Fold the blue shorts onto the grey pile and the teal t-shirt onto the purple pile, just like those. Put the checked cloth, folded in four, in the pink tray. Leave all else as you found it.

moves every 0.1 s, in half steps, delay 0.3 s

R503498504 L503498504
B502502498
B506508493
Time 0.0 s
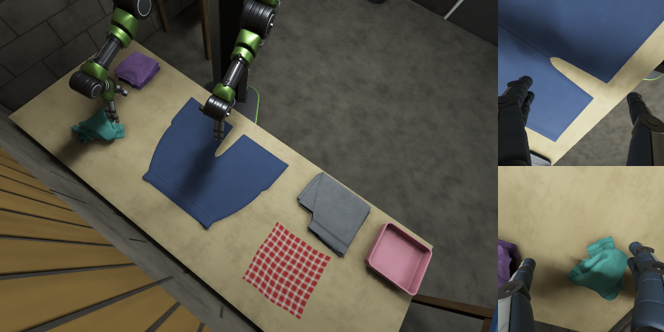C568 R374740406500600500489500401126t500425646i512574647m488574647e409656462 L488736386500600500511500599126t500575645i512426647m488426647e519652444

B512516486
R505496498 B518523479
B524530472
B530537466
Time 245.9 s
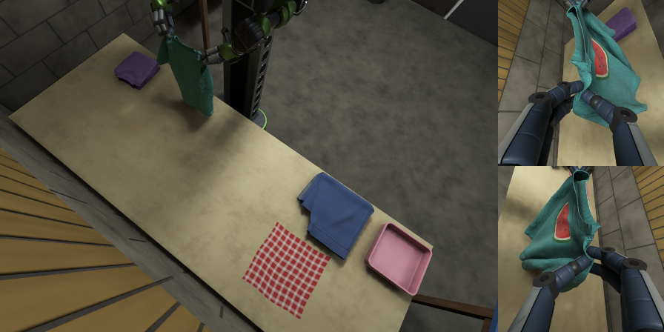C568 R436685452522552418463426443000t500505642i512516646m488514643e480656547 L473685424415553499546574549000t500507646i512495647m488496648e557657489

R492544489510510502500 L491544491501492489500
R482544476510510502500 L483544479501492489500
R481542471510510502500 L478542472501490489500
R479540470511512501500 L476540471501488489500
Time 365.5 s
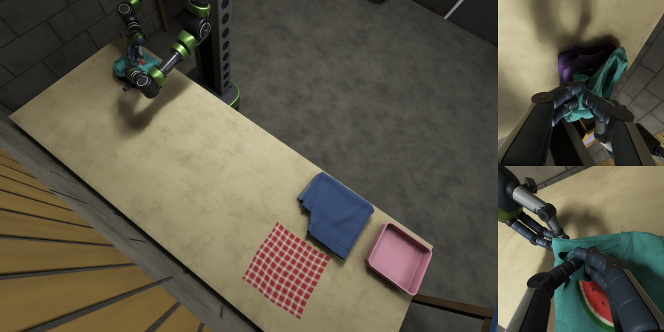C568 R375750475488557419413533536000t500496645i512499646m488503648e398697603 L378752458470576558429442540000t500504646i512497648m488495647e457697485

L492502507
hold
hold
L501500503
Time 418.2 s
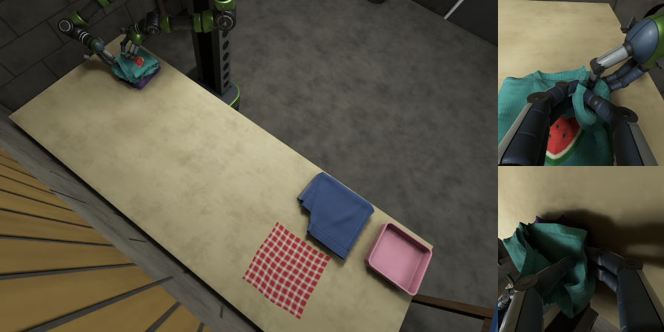C568 R344767486557580480432559543000t500489641i512504641m488506642e360695554 L360752489444562445431500572000t500507645i512492648m488492647e488700508

R505494498520494514500t500515494i500492497m500491497
R505494498519496516500
R506496496519496516500t500514493i500491496m500490496
R506496496519496516500t500515493i500490496m500489496
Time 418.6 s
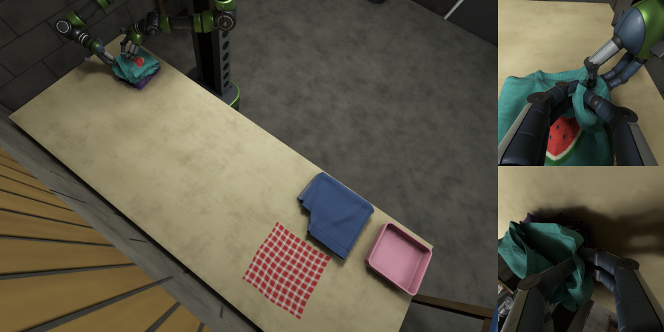C568 R344766485553585492426550546000t500492641i512505642m488506643e361695552 L359752489444562445431500572000t500507645i512492648m488492647e488700508

R506494496519496516500t500515492i500489496m500489495
R506494496519498516500
R506494496519498516500t500515492m500488495
R506496496519496516500
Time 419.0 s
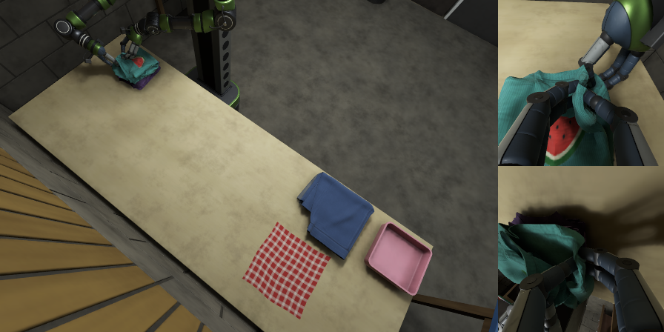C568 R345765485544590505421536549000t500493642i512506643m488506644e363695550 L360752489444562445431500572000t500507645i512492648m488492647e488700508

R504496495519496516500
R504496497514498513500i500488495
hold
R502498501503500504500
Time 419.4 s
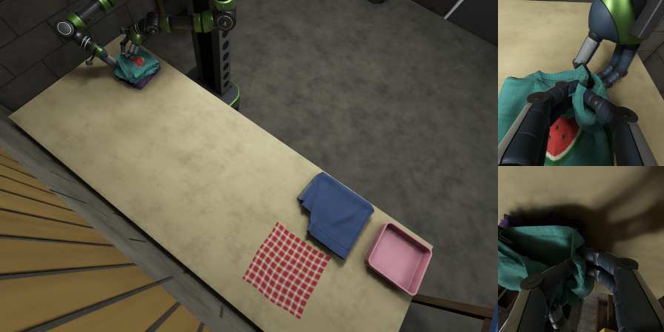C568 R345765484535592517417522551000t500493642i512505644m488506644e365694548 L359752489444562445431500572000t500507645i512492648m488492647e488700508

R502498501t500516492
hold
hold
Rm500488494
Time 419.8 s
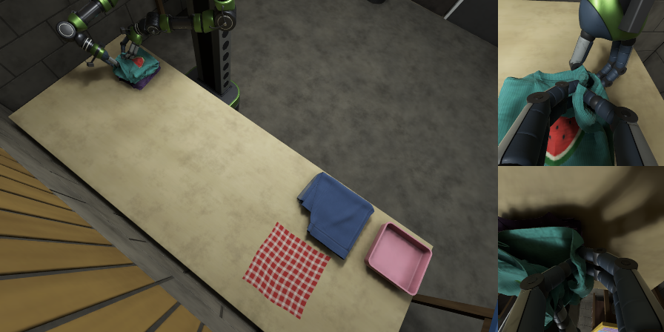C568 R345764484530593522416515552000t500493642i512505644m488506644e365694547 L360752489444562445431500572000t500507645i512492648m488492647e488700508

hold
Ri500487494
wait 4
R502496501503500504500
R501492498507500508500
R500486496512500512500
R499482493514498518500
R499480493515498520500
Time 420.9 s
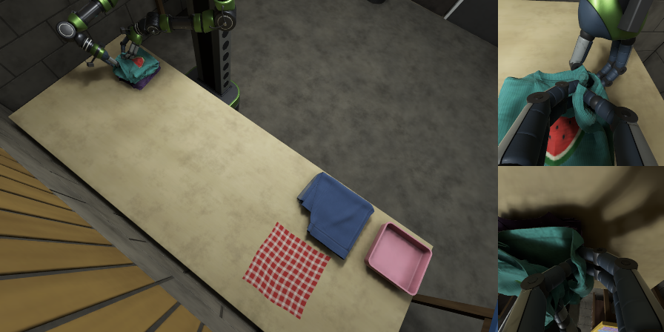C568 R345764484529593523416514552000t500494642i512505644m488506644e365694547 L360752489444562445431500572000t500507645i512492648m488492647e488700508

R503482493517498521500
R507486490517500521500
R510490489517500521500
R511494490517500521500
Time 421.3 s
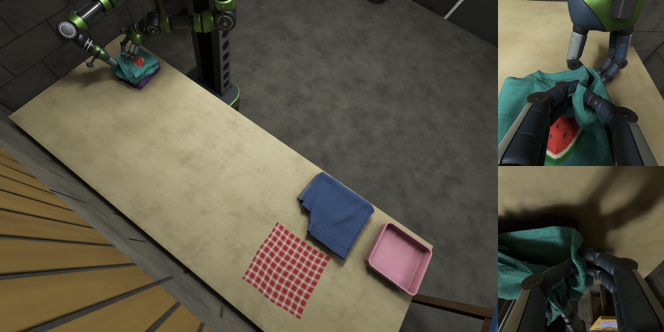C568 R345761483520593531414501552000t500494642i512505644m488506644e367694545 L360752489444562445431500572000t500507645i512492648m488492647e488700508

R511494490517498521500
R512496488517498521500
R512496488516498523500
R515498487516500523500
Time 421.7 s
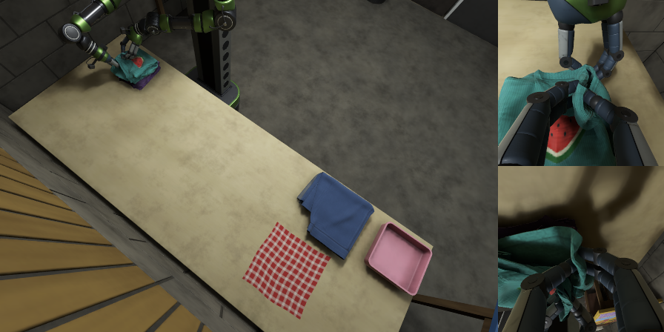C568 R346760481508591541415484551000t500494642i512505644m488506644e369693542 L360752489444562445431500572000t500507645i512492648m488492647e488700508

R516502490514500522500
R516504490514498522500
R517504488514498522500
R517506488515498520500
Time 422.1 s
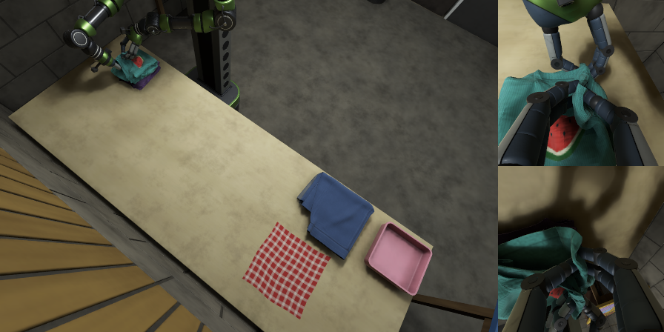C568 R348759479495587550418468548000t500494642i512505644m488506644e371692538 L360752488444562445431500572000t500507645i512492648m488492647e488700508

R518510491511500519500
R515512492508500515500
R513510495506500511500
hold
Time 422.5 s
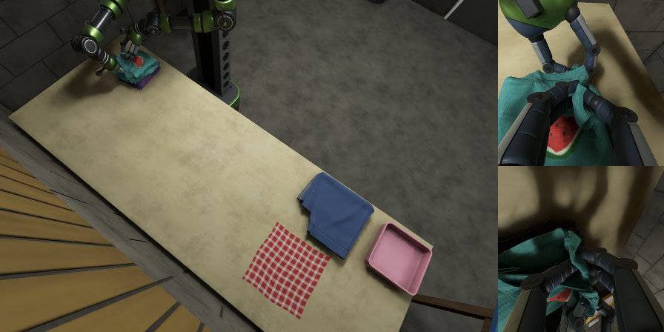C568 R350760477484580557423454543000t500494642i512505644m488506644e373690533 L360752489444562445431500572000t500507645i512492648m488492647e488700508

hold
hold
hold
hold
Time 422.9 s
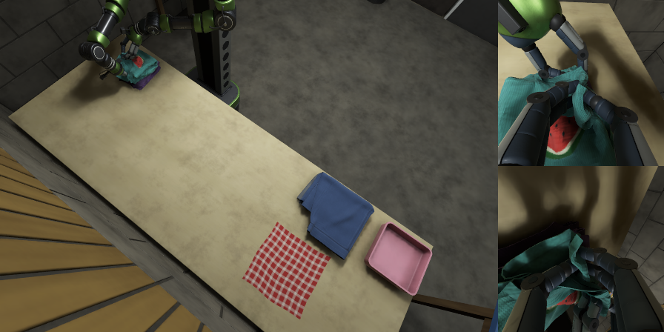C568 R352762476479577560426447542000t500494642i512505644m488506644e374689531 L360752488444562445431500572000t500507645i512492648m488492647e488700508

hold
R501500503
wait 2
R499498502
R499496502t500509496i500493497m500493497
R499496502499500497500t500496501i500505501m500504501
R499496502t500487503i500513502m500512502
R499496502499500497500t500486503i500514502m500513502
R499496502t500489503
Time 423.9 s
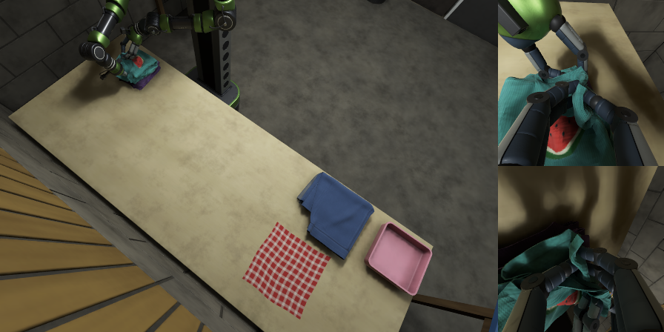C568 R352762476479577560426447542000t500494642i512506644m488506644e374689531 L360752488444562445431500572000t500507645i512492648m488492647e488700508

R499496502499500497500i500504501
R499496502t500496501
R499498502498500499500
R501498503498500499500
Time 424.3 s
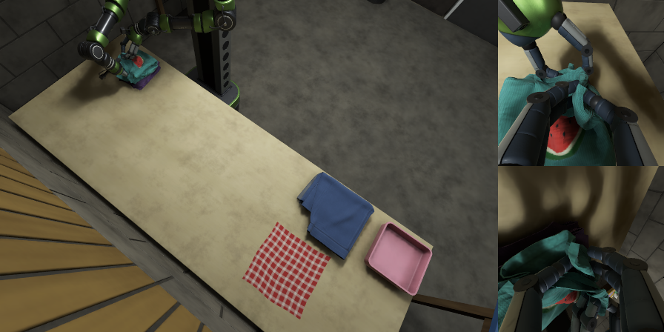C568 R352761476480578560425449542020t500482645i512519646m488519646e374689531 L360752489444562445431500572000t500507645i512492648m488492647e488700508

Rt500497501
hold
hold
R500490496495500496500
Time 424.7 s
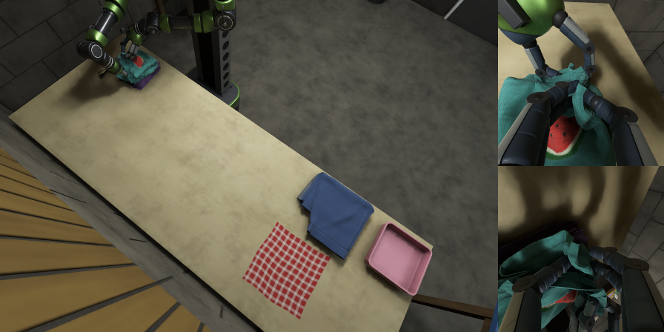C568 R351761476481578559424450542022t500480645i512519647m488520646e373689532 L360752488444562445431500572000t500507645i512492648m488492647e488700508

R496478489492498489500m500499500
R492464483483498485500
R486454482477496483500t500501500
R483452485471494482500t500502499
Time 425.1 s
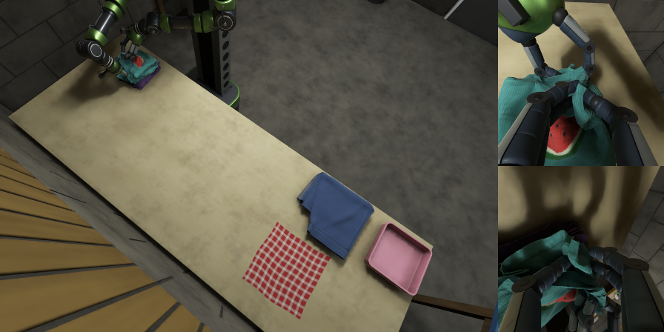C568 R351760475483580557423453543024t500478646i512519647m488519646e373689532 L360752488444562445431500572000t500507645i512492648m488492647e488700508

R476456489468492483500
R470464499466494484500
R460474510466496482500
R453482520465496481500
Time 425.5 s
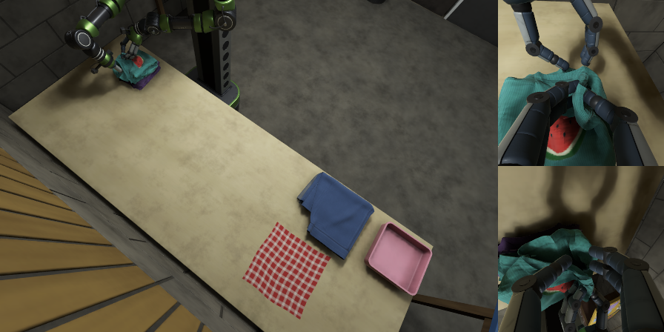C568 R348752472490590543417469547023t500479646i512519647m488519646e371691537 L360752488443562445431500572000t500507645i512492648m488492647e488700508

R448488526465498481500
R445490532465498481500
R443490533466498482500
R443496537471498482500
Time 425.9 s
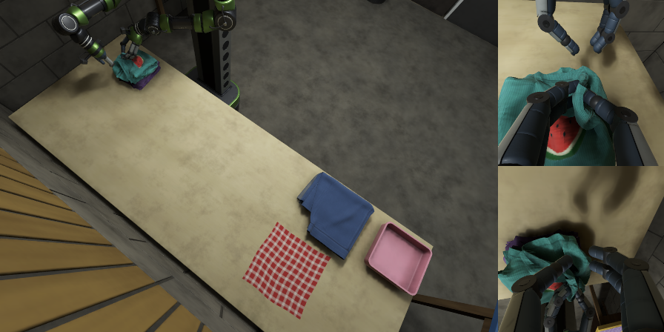C568 R341749474500598522414489549022t500480645i512519647m488519646e369694545 L360752489443562445431500572000t500507645i512492648m488492647e488700508

R444500540473500483500
R443504542475502484500
R445504542476502484500
R452504537480502486500
